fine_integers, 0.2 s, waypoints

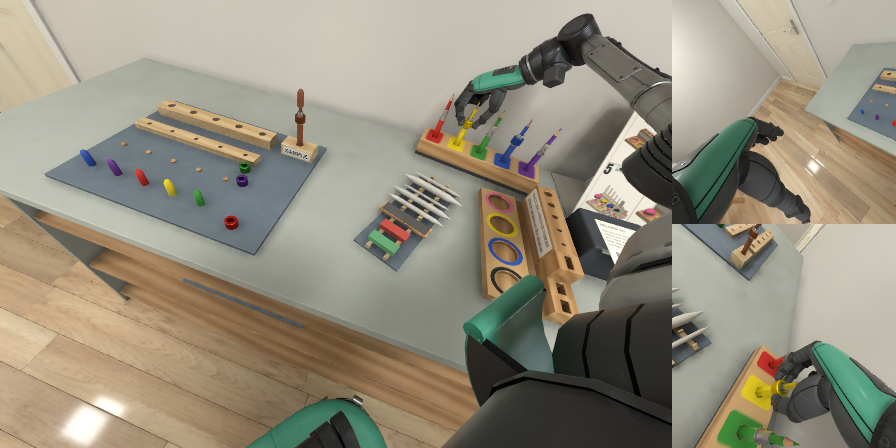R 494 -679 914, 6 -12 -99, 88 48 0, 17, tips 15 30 125, 24 62 125, 6 63 126, -10 40 66, -21 39 60. L 485 288 1289, 0 0 -100, -95 -30 0, 96, tips 15 12 123, 21 -106 124, 4 -106 125, -13 -107 122, -28 -104 102. Base. Head -32 39. Camera 167 -46 1206, 50 -42 -76, -52 -84 12
49374,-67853,91398,15407,26091,-1058,1703,1518,3049,12464,2377,6227,12530,619,6276,12566,-1000,3976,6642,-2112,3874,5976,48540,28756,128907,-25320,18587,9,9600,1506,1199,12309,2110,-10566,12423,402,-10620,12530,-1254,-10690,12154,-2814,-10437,10222,0,0,0,-5658,6826

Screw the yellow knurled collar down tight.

49371,-67797,91356,20096,22864,-1358,1352,1518,3449,12364,2377,6127,12530,619,6076,12466,-1009,3983,6550,-2112,3873,5876,48459,28741,128948,-25317,18584,-2,9600,1504,1199,12309,2110,-10566,12423,402,-10620,12530,-1255,-10690,12154,-2815,-10437,10222,-5,-4,-2,-5659,6811
